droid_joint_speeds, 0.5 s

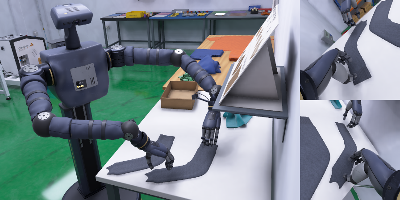R joints 75 14 -88 68 84 -46 -11, 612 53 858, -1 0 -100, 46 89 0, 47, tips 15 17 124, 21 79 126, 4 79 125, -13 80 122, -27 82 109. L joints 85 50 -107 61 -45 52 109, 623 335 859, 0 0 -100, -46 89 0, 44, tips 15 -18 124, 21 -76 125, 4 -78 125, -12 -80 122, -27 -82 109. Torso joints 682. Base. Camera 1333 -475 1575, -74 52 -42, 60 79 -8

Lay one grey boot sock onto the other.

[-0.07, -0.04, -0.07, -0.09, -0.02, 0.11, -0.03, 0.48, 0.000, 0.000, 0.000, 0.000, 0.000, 0.000, 0.000, 0.000, 0.000, 0.000, 0.000, 0.000, 0.000, 0.000, 0.000, -0.13, -0.06, 0.03, -0.11, 0.05, -0.05, -0.11, 0.48, 0.000, 0.002, 0.001, 0.000, 0.000, 0.000, 0.000, 0.000, 0.000, 0.000, 0.000, 0.000, 0.000, 0.000, 0.000, 0.000, 0.000, 0.000, 0.000]
